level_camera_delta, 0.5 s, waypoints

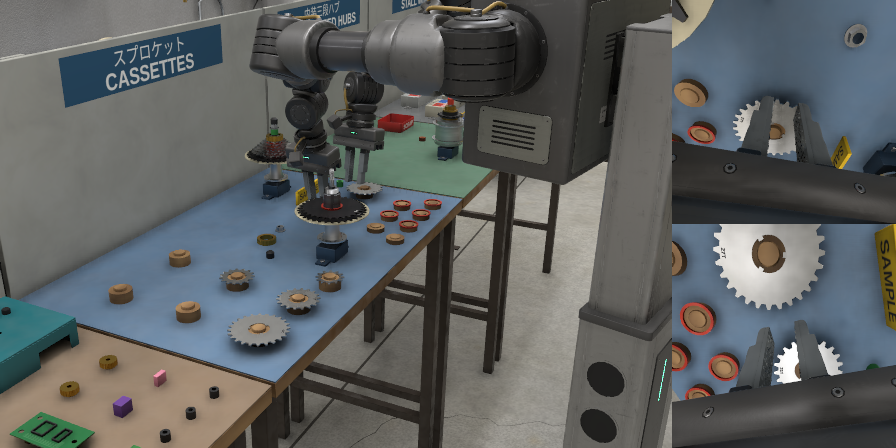R 42 577 1691, -9 98 -15, -84 0 55, 22. L -41 577 1563, 9 99 14, -84 0 55, 22. Base. Camera 648, 0 38 93, 100 0 0

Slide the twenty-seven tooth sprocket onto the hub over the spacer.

R496542494500500500500 L505542506500500500500 B500500500
